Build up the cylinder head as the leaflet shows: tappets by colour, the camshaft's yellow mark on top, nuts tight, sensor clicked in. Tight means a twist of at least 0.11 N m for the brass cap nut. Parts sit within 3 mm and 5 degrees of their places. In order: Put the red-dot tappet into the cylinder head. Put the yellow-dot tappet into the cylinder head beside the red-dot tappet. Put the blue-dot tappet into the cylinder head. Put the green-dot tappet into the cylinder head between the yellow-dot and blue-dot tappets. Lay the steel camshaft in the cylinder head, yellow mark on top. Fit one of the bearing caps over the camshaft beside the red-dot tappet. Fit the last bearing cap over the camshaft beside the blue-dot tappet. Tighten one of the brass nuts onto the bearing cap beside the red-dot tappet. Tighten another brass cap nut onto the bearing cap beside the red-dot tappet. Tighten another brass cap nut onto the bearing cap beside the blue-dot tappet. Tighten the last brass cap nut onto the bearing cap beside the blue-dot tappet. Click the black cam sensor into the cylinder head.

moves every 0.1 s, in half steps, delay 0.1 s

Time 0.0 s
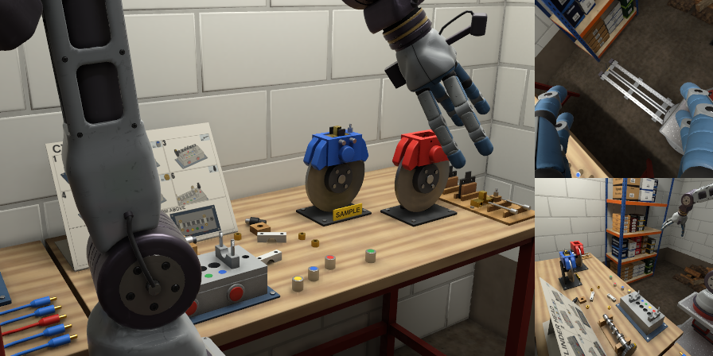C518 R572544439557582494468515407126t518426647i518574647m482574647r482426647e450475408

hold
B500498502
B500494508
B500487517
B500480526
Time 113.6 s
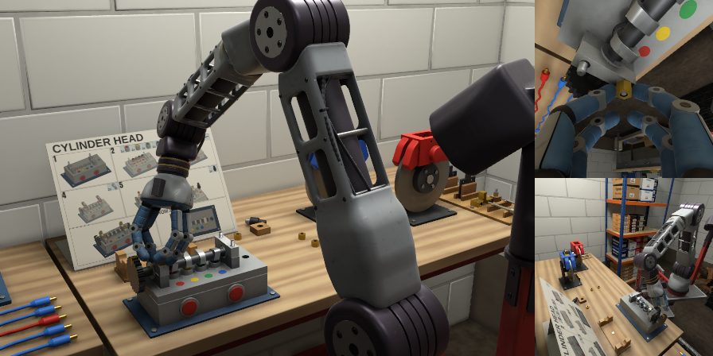C518 R452613487484588454595500468017t519484646i518517647m482510647r482488646e513512450

Rm500495500r500504500
R500500500500504500500m500496500r500504500
R500500500500524500500r500504500
R497500501500546500500i500498500m500498499r500501500
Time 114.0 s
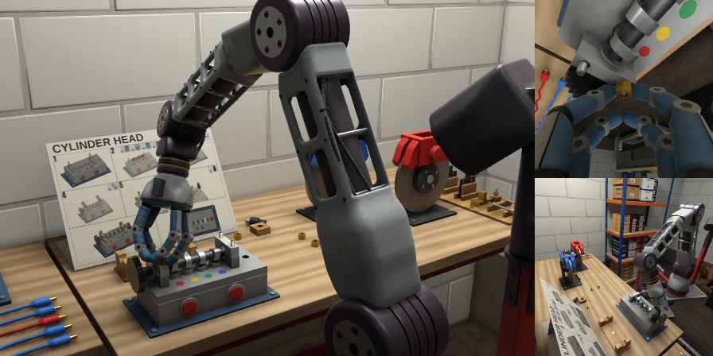C518 R452613487483588455594500466018t519484646i518518647m482506647r482492647e514511450

R497500501500560500500t500513495i500480492m500480489r500519490
R496500503500558500500t500526487i500464479m500464474r500535476
R499500502500538500500t500533480i500456468m500456462r500543464
Ri500457470m500457463
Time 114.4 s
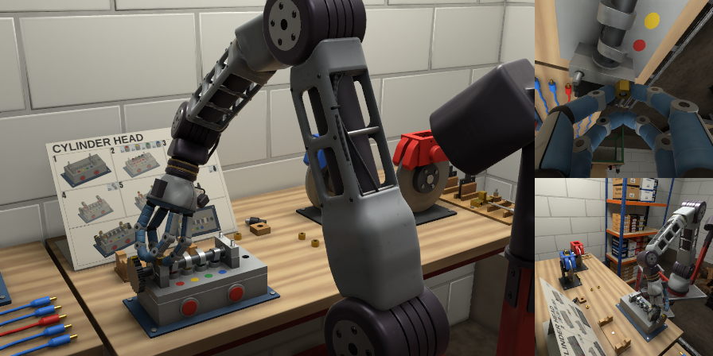C518 R450613487468587464575500433012t517486646i518514645m482503646r482494646e519508444

hold
R503498504
hold
Rt501517492i500476488m500475485r500525486
Rt499500500i500499500m500499500r500501500
Rt500499500i500501500m500501500r500499500
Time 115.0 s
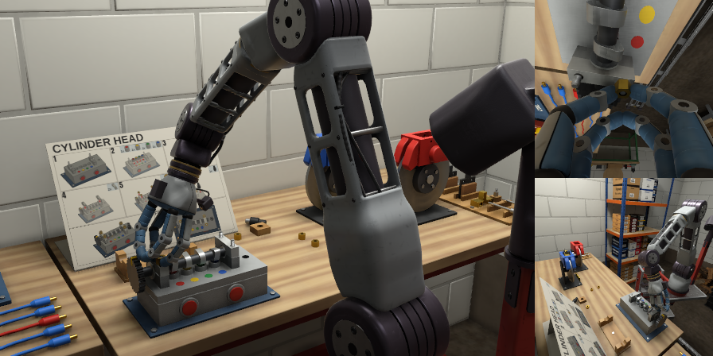C518 R450613487466587465572500431011t517487645i518514645m482503646r482493646e519508444

hold
Rt501500499i500499499m500500499
Rt500500499i500499499r500500499
Rt500496500i500503500m500504500r500496500
Rt501492500i500508500m500511500r500489500
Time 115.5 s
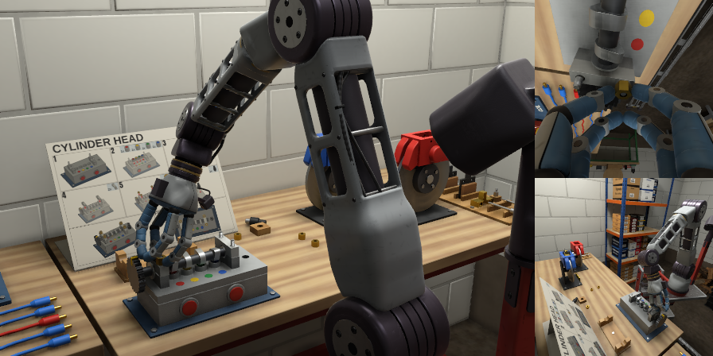C518 R450613488467587465572500431018t517483646i518517645m482506646r482491646e520508444

Rt501491501i500509501m500514501r500488501
Rt501496501i500505501m500512501
Ri500501501
Ri500498500m500504500
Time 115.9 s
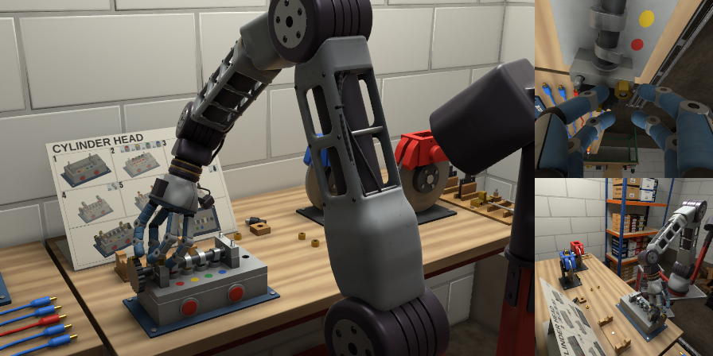C518 R451613488467588465573500431033t518476646i518525646m482519647r482479647e520508444

R500500500500488500500
R502496501500464500500t501499500i500498500
R503496502500444500500
R506498501500438500500t500501500
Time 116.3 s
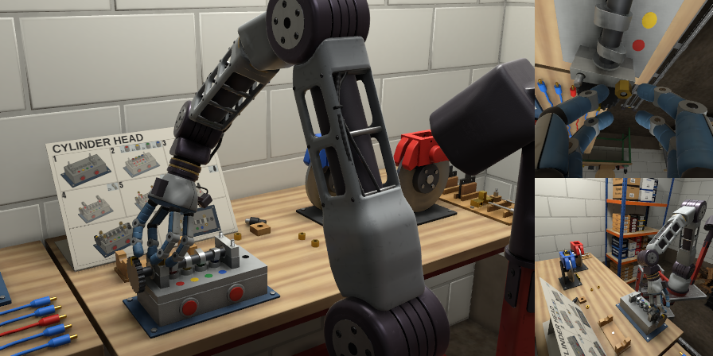C518 R451612488473588460582500443031t519475647i518523646m482522647r482479647e517510447

R505500498500450500500t500502500
R503500499500474500500t499503500
hold
Rt500501500
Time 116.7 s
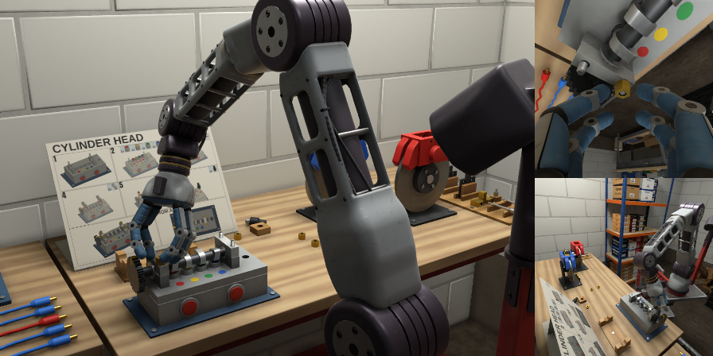C518 R452612487485588454595500468028t518478647i518522646m482522647r482479647e514512450

hold
Rt500502500i500499500m500498500r500502500
R499502497t500505500i500495500m500495500r500505500
R497504496t500505500m500495500r500505500
R497504496t500505500i500495500m500494500r500505500
Rt500505500i500495500m500494500r500505500
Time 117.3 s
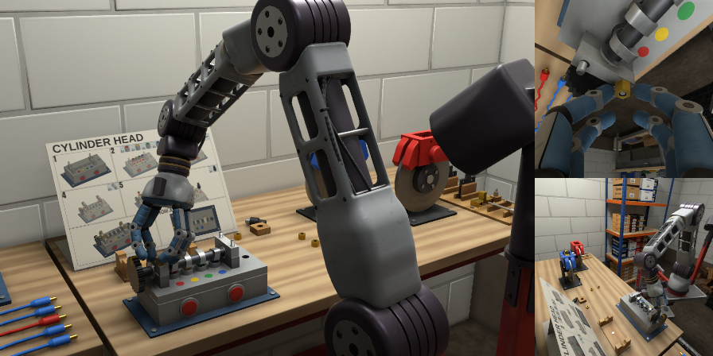C518 R452613487484588454595500468019t518483647i518518646m482518647r482483647e513512450

Rt500505500i500495500m500494500r500505500
Rt500499500i500499500m500494500r500505500
Rm500494500r500505500
Rm500494500r500505500
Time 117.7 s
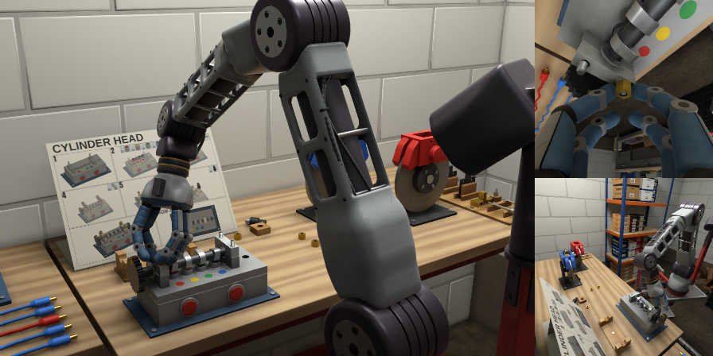C518 R452613487484588454595500468016t518484647i518516647m482511647r482489647e513512450

Rm500494500r500506500
Rt500502499i500498499m500498499r500501499
Rt500514495i500481492m500483491r500517491
R498500499500504500500t500521490i500470485m500472482r500527483
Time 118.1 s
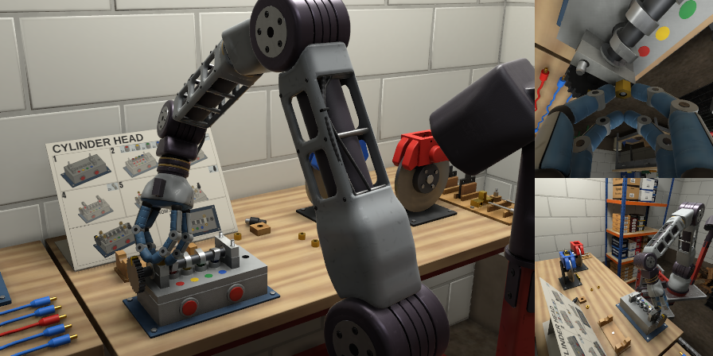C518 R452613487484588454595500468014t518485646i518515647m482505646r482493646e513512450

R497500501500524500500t500516493i500475488m500479487r500521488
R496500503500546500500t500518491i500471485m500475484r500525485
R498498503500560500500t500521489i500466480m500471480r500529481
R498498503500560500500t500520490i500468482m500472482r500528482
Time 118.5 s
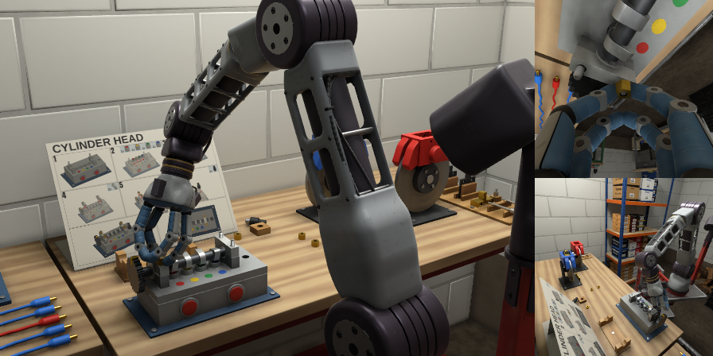C518 R451613487473588460583500445012t518487646i518514646m482504645r482494645e517510447

R498498503500540500500t501516492i500475487m500478486r500523487
Rt502520490i500471485m500473483r500527484
Rt502524487i500467481m500469479r500531479
Rt501526485i500463477m500466475r500535475
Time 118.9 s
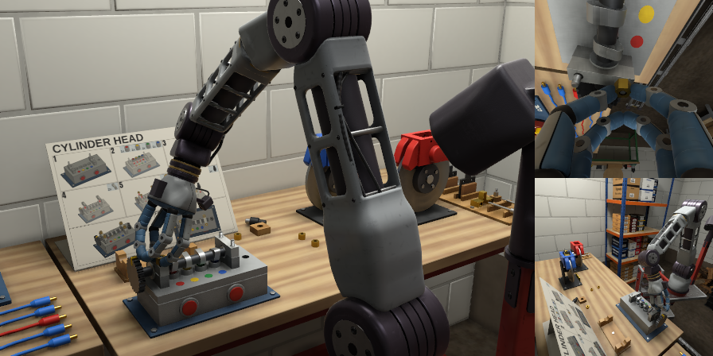C518 R450613487466587464572499431010t518487646i518513646m482504645r482494645e519508444

Rt500529483i500460473m500462470r500538471
Rt500515493i500478489m500479488r500521488
Rt500499500i500500501m500500501r500500501
Ri500501500m500501500r500499500
Rt500499500
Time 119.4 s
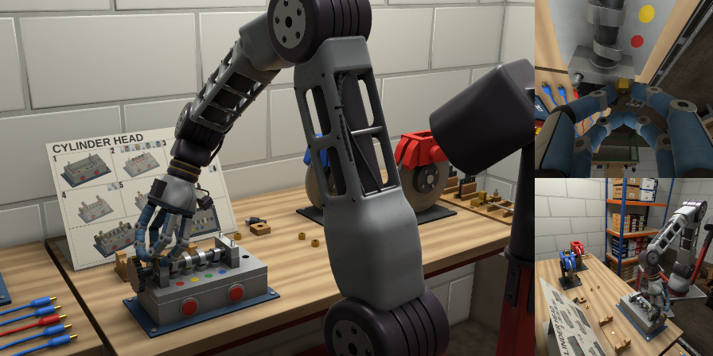C518 R450613487466587465572500430015t518485646i518516647m482506646r482493646e520508444

Ri500499499m500500499r500500499
Rt500500499i500499499m500500499r500499499
Rt501496500i500502499m500504500r500496500
Rt501491500i500507500m500512501r500488501
Rt501491500i500509500m500514501r500488501
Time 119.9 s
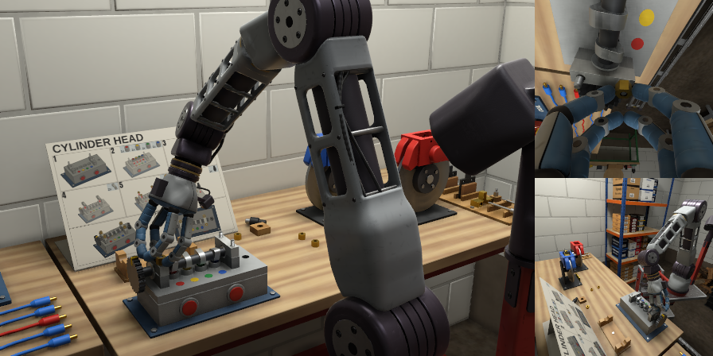C518 R450613488467588465572500431020t518482646i518518646m482509646r482490645e520508444

Rt500496500i500505500
Ri500501500m500506500r500495500
Rt500501500i500498500
Rt500502500
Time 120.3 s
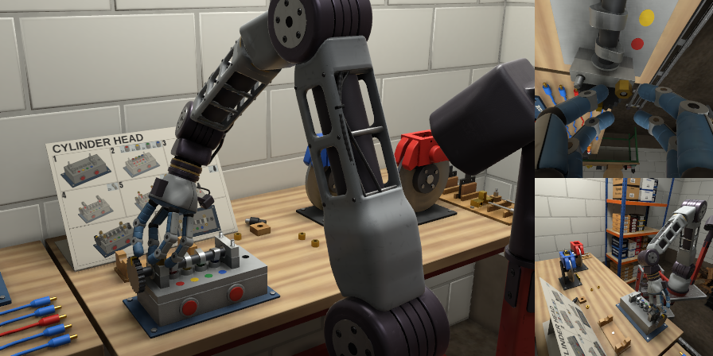C518 R450613488467588465572500431032t518476646i518524646m482521646r482478646e520508444

hold
hold
hold
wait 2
R502474505
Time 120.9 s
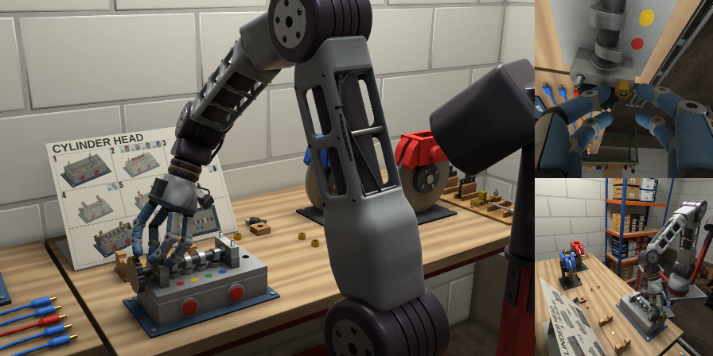C518 R450613488467588465572500431029t518478646i518522646m482522646r482478646e520508444

R506452517500492500500
R519446556502468501500
R533464596500442500500
R541482619500420500500
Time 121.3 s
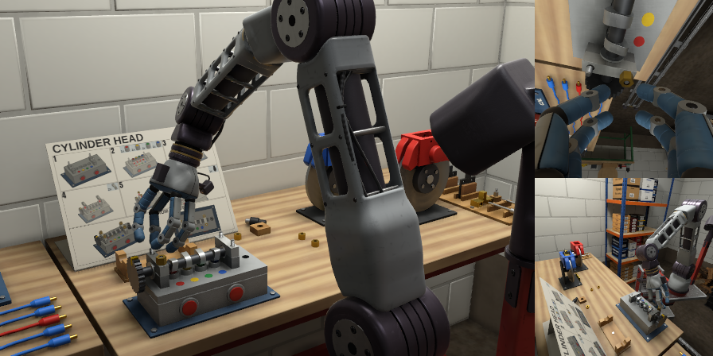C518 R453604495472588461581500442029t518478646i518522646m482522646r482478646e518511450

R544494618500410500500
R543502613500404500500
R541502607500404500500
R538504601501404498500
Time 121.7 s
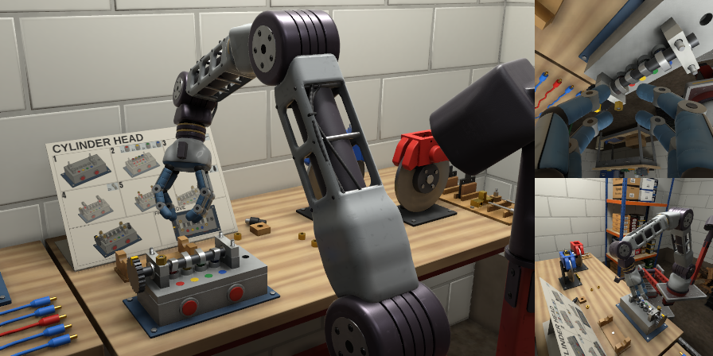C518 R463603518499588452600500500029t518478646i518522646m482522646r482478646e509524471

R537502598501404498500
R535502597501404498500
R535502597501404498500
R533502596501404498500
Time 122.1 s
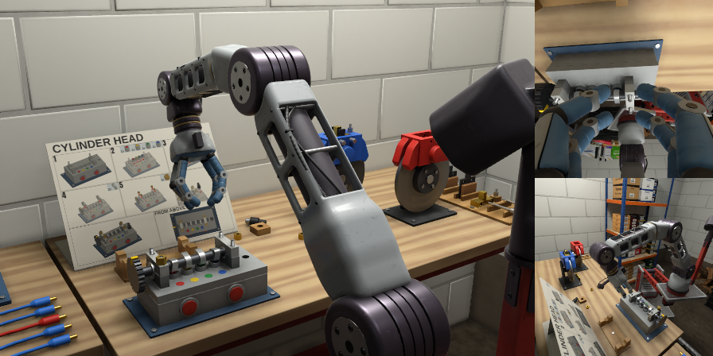C518 R471603538529588462580500561029t518478646i518522646m482522646r482478646e501537483

R533502596501402498500
R533500598503402499500
R532500600503402499500
R531502604503404499500
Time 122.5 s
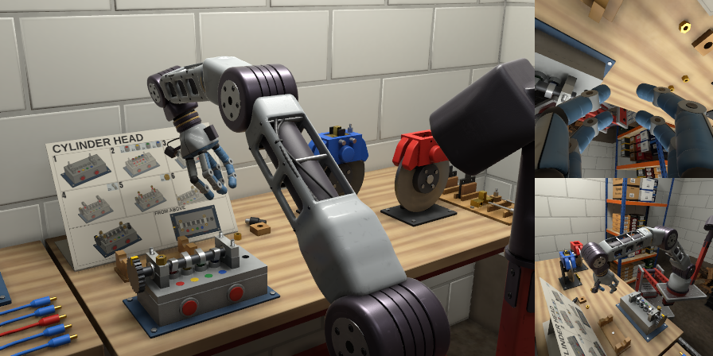C518 R478603558547588488526500597029t518478646i518522646m482522646r482478646e499541486

R532510607501404498500
R529536601502402501500
R524566589502404501500
R514598558502412501500
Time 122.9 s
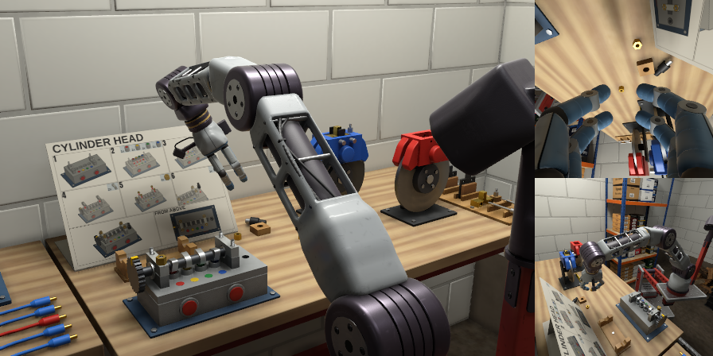C518 R485607580545588518461501592029t518478646i518522646m482522646r482478646e503539486

R503618527502424501500
R500606504502450501500
R497578498502476501500
R497542498
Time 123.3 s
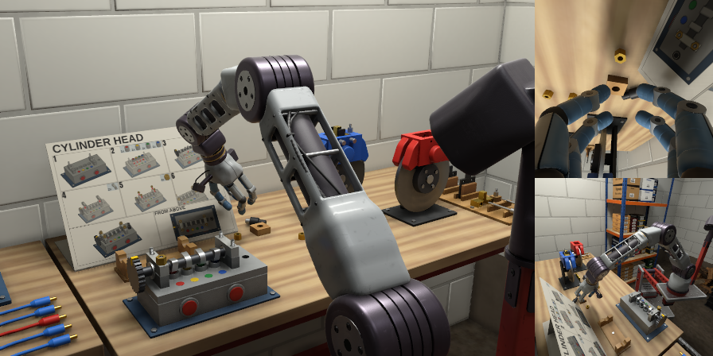C518 R486628586533587536425501566029t518478646i518522646m482522646r482478646e505538486

R498516499
hold
hold
R504520500
R510540499
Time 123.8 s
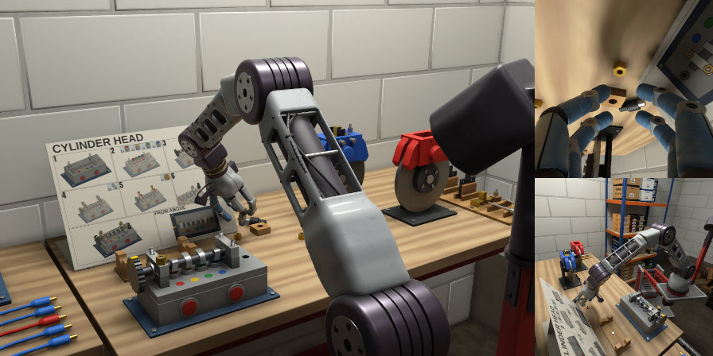C518 R485631586532587537424500565029t518478646i518522646m482522646r482478646e505538486

R510554499
R505548498t500501500i500499500m500499500r500501500
R502532501t500504500i500496500m500495500r500504500
hold
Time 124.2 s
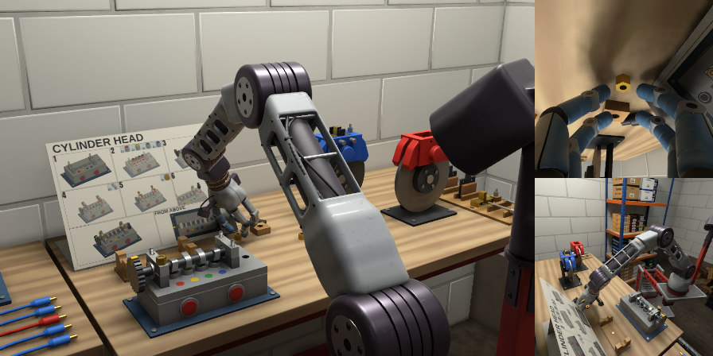C518 R487641586532587537424500565028t518478646i518522646m482521646r482478646e505541489

Rt500504500i500496500m500495500r500504500
Rt500504500i500496500m500496500r500504500
Rt500504500i500496500m500497500r500504500
Ri500496500
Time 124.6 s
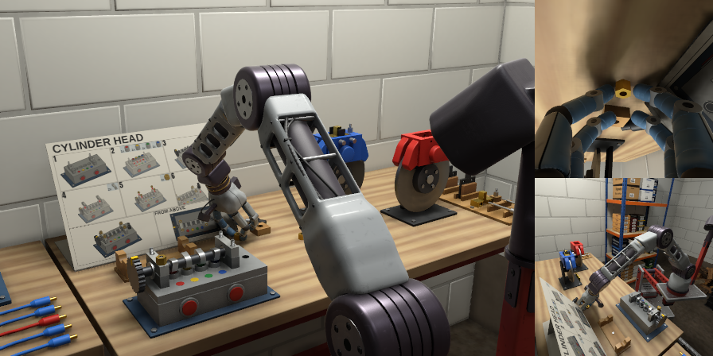C518 R487641586532587537424500565018t518484646i518518646m482515646r482483646e505541489

Rt500509497i500486495m500485494r500514495
R500498500t500511495i500483493m500483492r500516493
R500476500t500509496i500486494m500488495r500511495
R499446502500496500500t500508497i500488496m500495499r500505499
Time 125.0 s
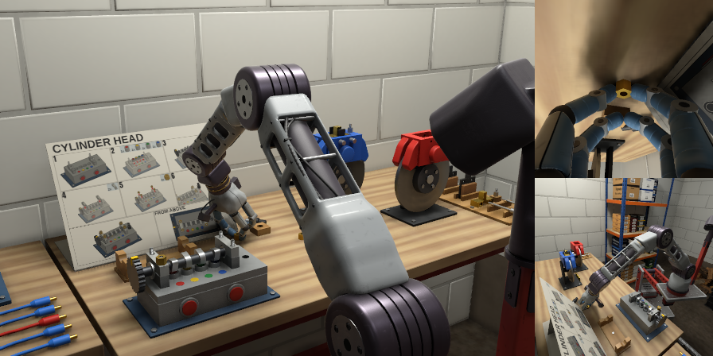C518 R487641586532587537424500565012t518486646i518514646m482505643r482493643e505541488

R499410502502482501500i500489496m500496499r500504499
R497384501500464500500t500507498i500490497m500497499r500503499
R496368495500448500500t500506498i500492497m500498499r500502499
R489374487500438500500r500501499
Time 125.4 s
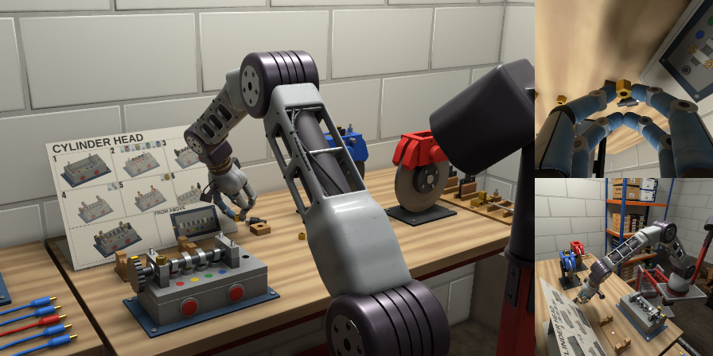C518 R486622586525587541415500552013t518486646i518515646m482506643r482493644e510530480

R474396456502430501500t500504498i500494498m500500501r500499500
R459424425502424501500
R449458398501420498500t500503499i500495499m500502501r500499501
R445484389501418498500t500504499i500495498m500500499
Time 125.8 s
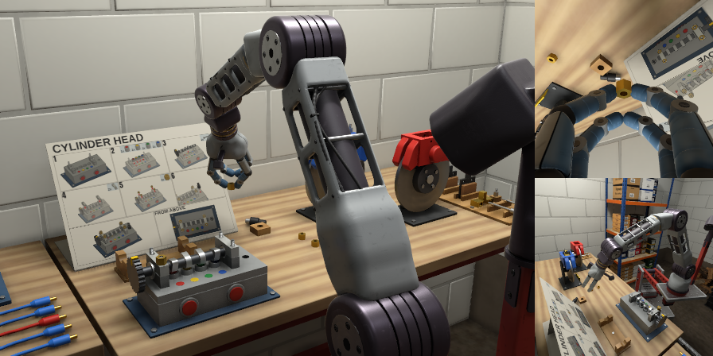C518 R480603576502587549400500505013t518486646i518515646m482506645r482491644e518516462

R442500386500418500500t500505499i500493498m500499499r500502500
R447500390500418500500t500505498i500492497m500498499r500503499
R445502389500418500500t500506498m500498500
R444500387498418499500t500505498i500493498m500499500r500501499
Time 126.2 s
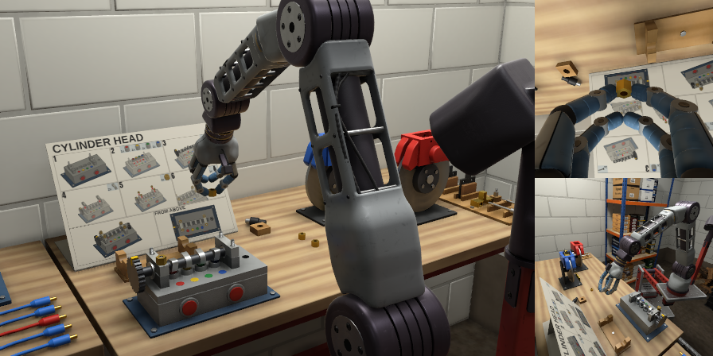C518 R468602553476587543414501450013t518486646i518515646m482506644r482492644e524509448

R443502384498420499500t500503499i500495499m500501501r500499501
R445502385498422499500i500496499m500502501r500498501
R443502384498426499500t500502500i500496499m500503501r500497501
R443502384498430499500i500497499m500503501
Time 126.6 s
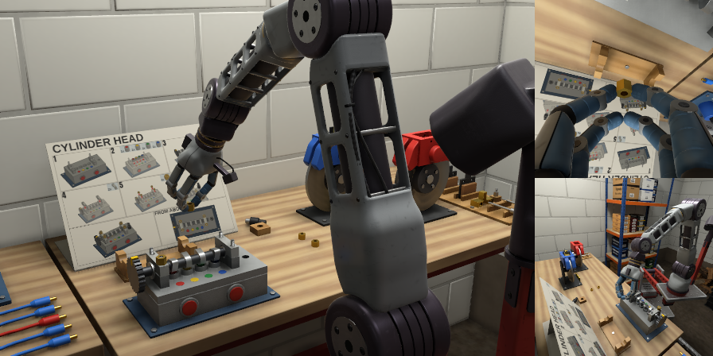C518 R456602529458587524452501412014t518486646i518516647m482507645r482491645e526506440

R443502384497438501500r500498501
R447506389497448501500t500502499i500498499
R459514413498462499500m500501500r500498500
R474522444500478500500t500501499r500499500
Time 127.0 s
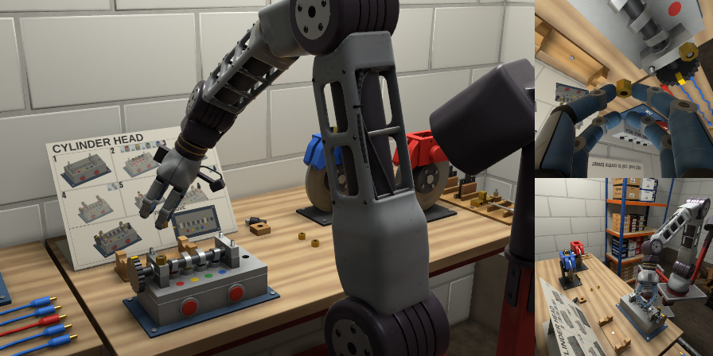C518 R445603506452588505491501400014t518486647i518516647m482510646r482488646e526505435

R488520473497490501500m500501500
Rt500502499i500497499
Rt500504499i500494498m500497499r500503499
R501500503500500500500
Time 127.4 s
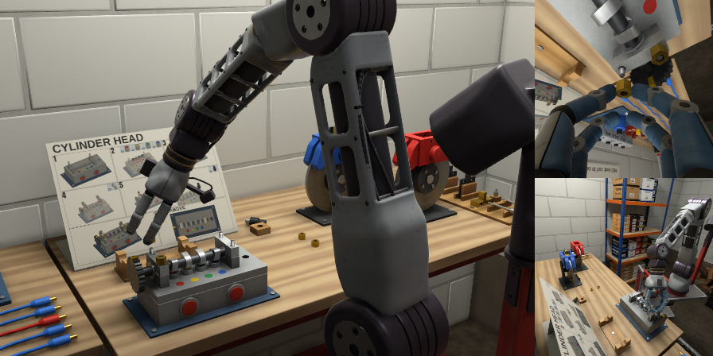C518 R442606500452587501498500400015t518485646i518516647m482510646r482488646e525505435

hold
R499504502
R501514503
R501522503i500496499m500501500
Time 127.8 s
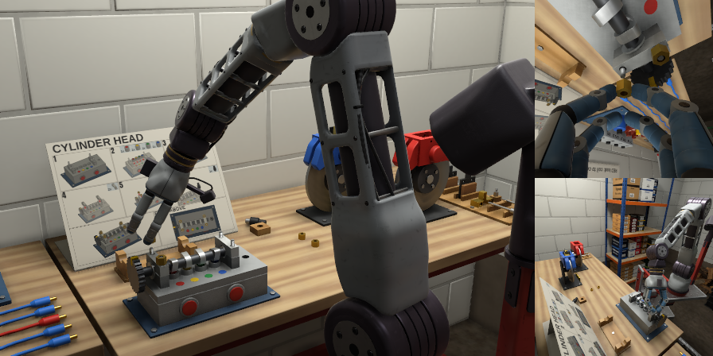C518 R442606501452587501498500400014t518486647i518515646m482508645r482490645e525505436

R502522501t500502499r500499500
R500518500t500506498i500492498m500497499r500503499
R500516500t500511495i500484493m500489495r500511495
R500512500t500517492i500476489m500482491r500518491
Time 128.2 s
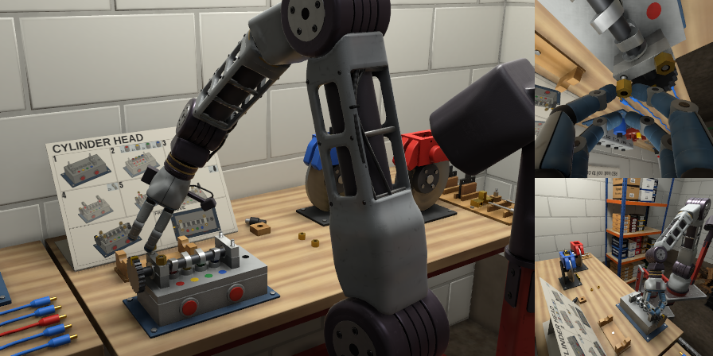C518 R443611501451587501498500400013t518486646i518515647m482507644r482491645e523506437

R500506500
Rt500518491i500474487m500482490r500518490
Rt500521489i500470484m500478487r500523487
Rt500524487i500465480m500474483r500527483
R502500501500504500500t500528484i500460474m500469478r500532478
R502500501500526500500t500531481i500456470m500465474r500535474
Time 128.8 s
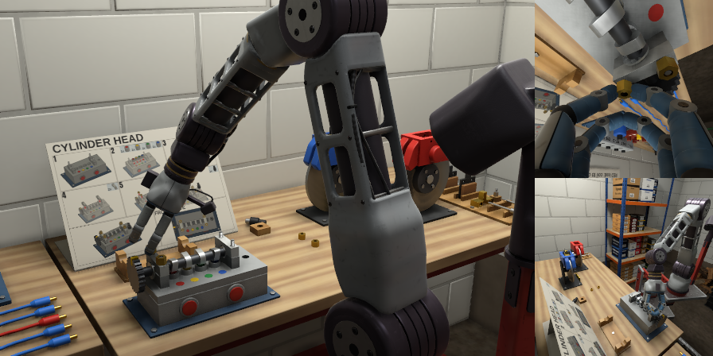C518 R442612501451587501498500400011t518488646i518514646m482504643r482494643e523506438

R503500504500552500500t500532480i500455468m500464472r500536472
R503500504502562501500
R503500504500558500500
R503500504500552500500
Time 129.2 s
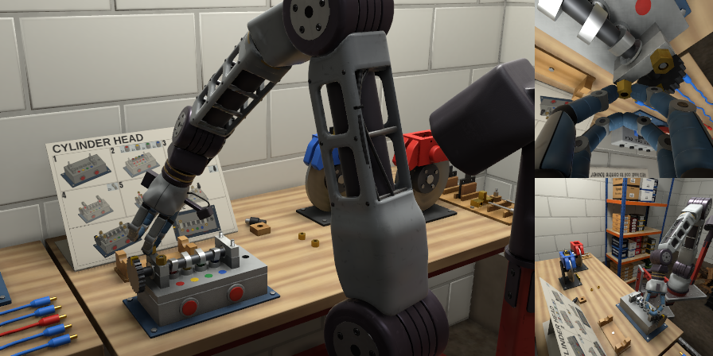C518 R443612502454587517465500406010t518488646i518514646m482503643r482494643e525505432

R503500504500548500500
R503500504500548500500
R502500501500548500500
R503500502499550502500
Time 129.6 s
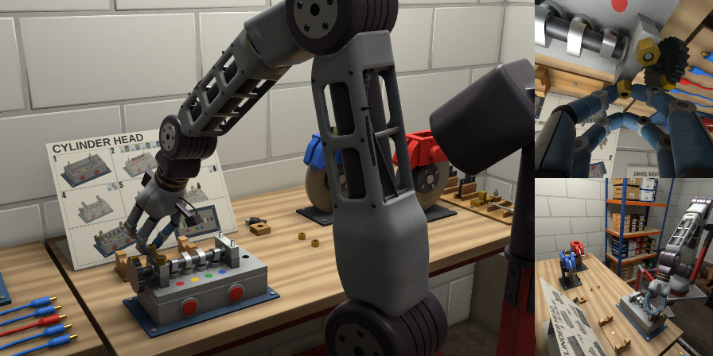C518 R444612503463588531435500424010t518488646i518514646m482503643r482494643e524504430

R503500502499550502500t501531481i500456470m500466474r500535474
R503500502498550499500t501528484i500459474m500469478r500532478
R503500502498550499500
R503502502498558499500t500531480i500455468m500465472r500536472
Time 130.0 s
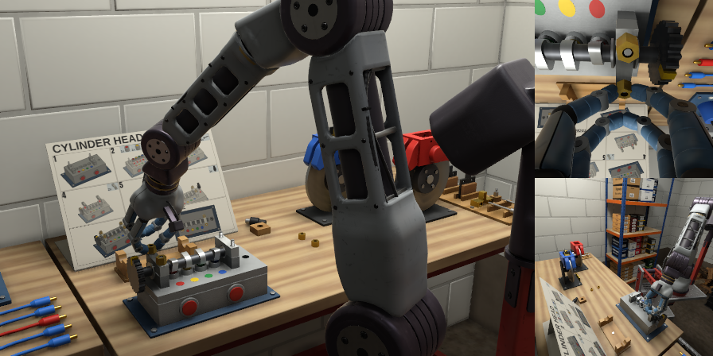C518 R445612505476588542413500450010t519488646i518514646m482504643r482494643e522505429

R505502503500572500500t500532480i500455467
R506502501500582500500t500529482i500458471m500468476r500533476
R506502501500596500500t500531480i500455468m500465473r500536473
R507502499498612499500t500529483i500458472m500468476r500533476
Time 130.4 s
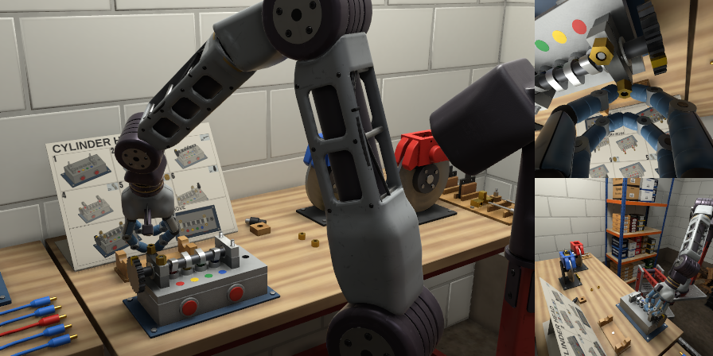C518 R446612505499587549400500498010t519488645i518514646m482503643r482494643e513507432

R508502498498624499500t500531481i500455468m500465473r500536473
R509502496500628500500t500532480i500455467m500465472r500537472
R507502495500628500500
R507502492500628500500
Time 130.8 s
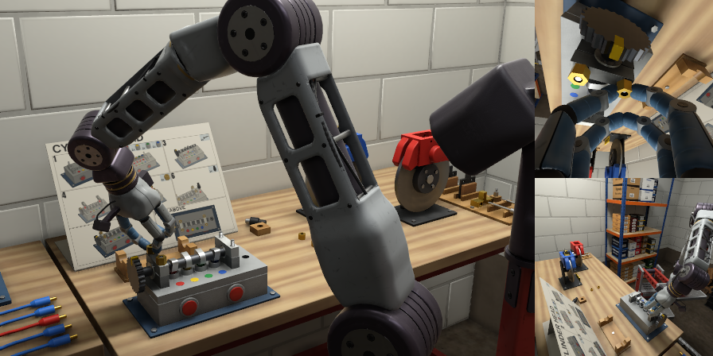C518 R449611504536587533432500574010t519488645i518514646m482503643r482494643e498515441

R504502493498628499500
R502502492497628501500
R500502491497628501500
R499502493500628500500
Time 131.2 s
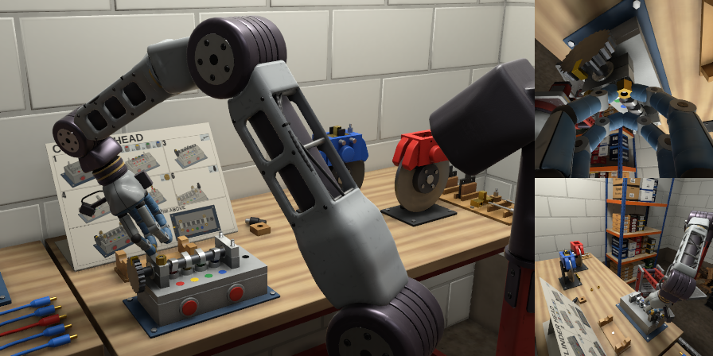C518 R450612500548588494513500599010t519488646i518514646m482503643r482494643e491523453

R497502494498628499500
R496502495497628501500
R496502495499628502500
R495502497499628502500
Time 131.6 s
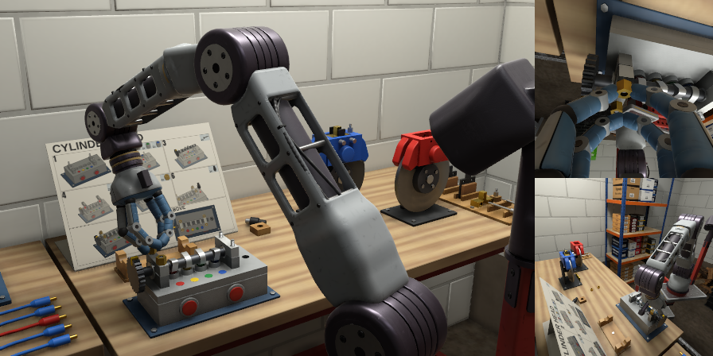C518 R448612498526588459584500554010t519488646i518514646m482503643r482494643e497523461

R494502499499630502500
R492502502497630501500
R494500503498630499500
R494500506500628500500t500530482i500459472m500467475r500534475
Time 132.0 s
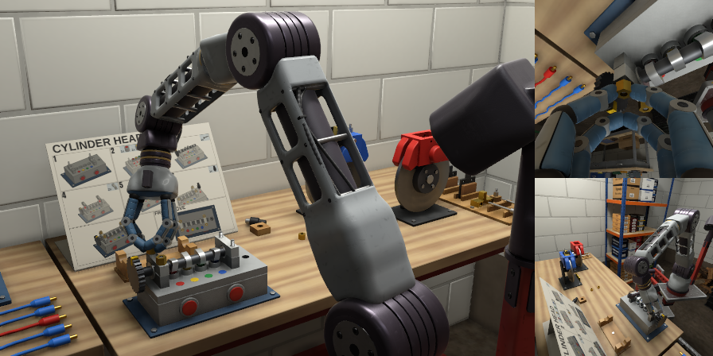C518 R445612497485588454595500469010t518488646i518514645m482503643r482494643e509516457

R497500505502614501500t500514494i500479491m500483491r500517491
R499500506499594502500t501500500i500499500m500499500r500501500
R500500504499562502500t500500499i500501500m500501500r500499500
Rt500500499
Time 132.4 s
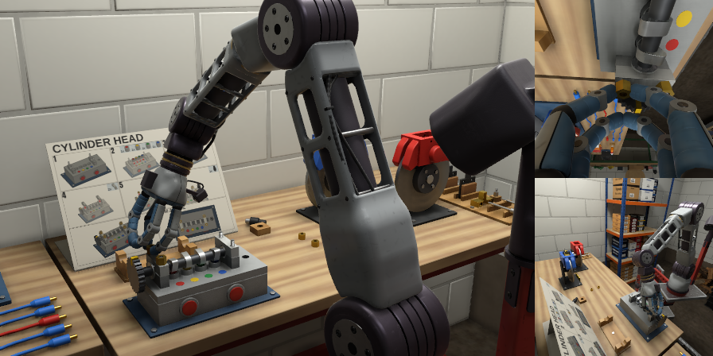C518 R443612499459588475551499414013t519485646i518514646m482505644r482493644e518510447

R499502502502508501500m500500499r500500499
Rt500500499i500501500m500501500r500499500
R500500500500502500500t500495500i500506500m500506501r500494501
Rt500492501i500509500m500512502r500490502
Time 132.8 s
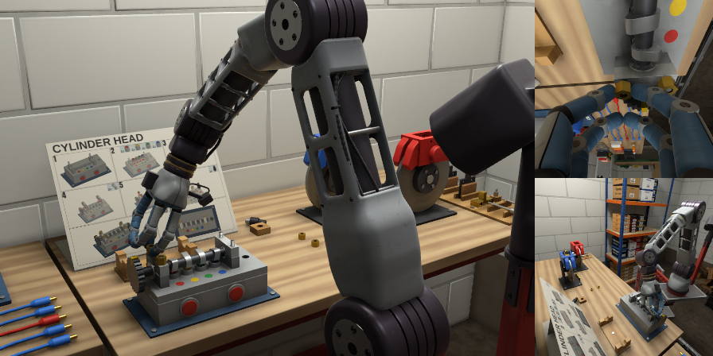C518 R443612499457588478545500411016t518484646i518516646m482507644r482491644e518509446

Rt500494501i500507500m500513502r500490502
R500498500500498500500t500498500i500502500r500492501
R500498500500478500500m500505501r500495501
R503500499500450500500t500501500
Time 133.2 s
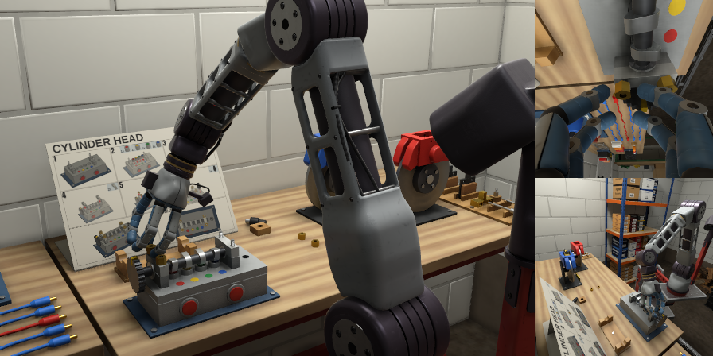C518 R443612499457588478546500411029t518478646i518523646m482520646r482480646e518510447

R504502497500418500500m500502501
R507502495500394500500
R507502495500380500500m500501500
R508500498500376500500
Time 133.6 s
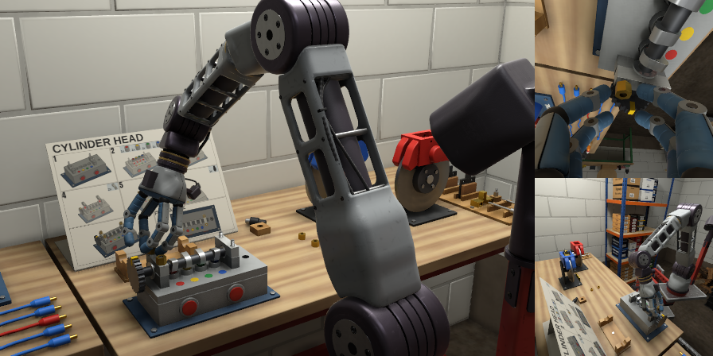C518 R445612498477588458588500453028t518478646i518522646m482522647r482479647e509516457

R509500500500374500500
R509502500500374500500
R508502502500376500500
R506500506500376500500
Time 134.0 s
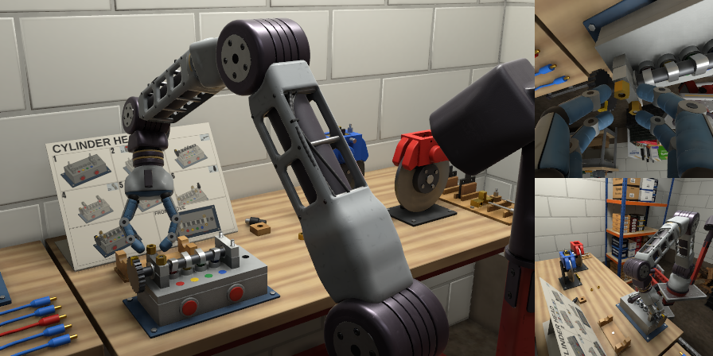C518 R448612498518588455593500537028t518478646i518522646m482522646r482479647e497524461

R505500507500376500500
R503500506500374500500
R502500508502374501500
R500498509502374501500
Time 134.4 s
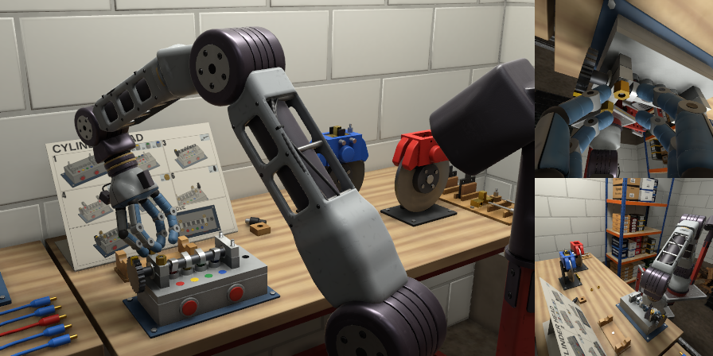C518 R450612500546587484531500595028t518478646i518522646m482522646r482479647e491523454

R500500509502376501500
R496500507503376499500
R493498508502376501500
R492498507500376500500
